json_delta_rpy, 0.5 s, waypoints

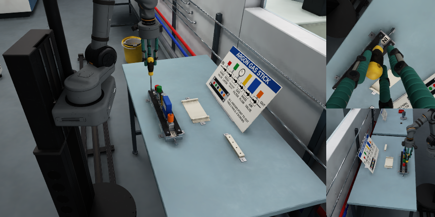R 306 344 223, 1 1 -100, -15 99 1, 37. Base. Camera 384 -911 846, -1 81 -59, 100 1 0

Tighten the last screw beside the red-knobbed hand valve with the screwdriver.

{"arm": {"position": {"x": 2.0, "y": 3.2, "z": 0.5}, "rotation": {"roll": -0.4, "pitch": -0.2, "yaw": 67.6}, "grip": 0.22}, "base": {"forward": 0.0, "left": 0.1, "turn_left": 0.0}}
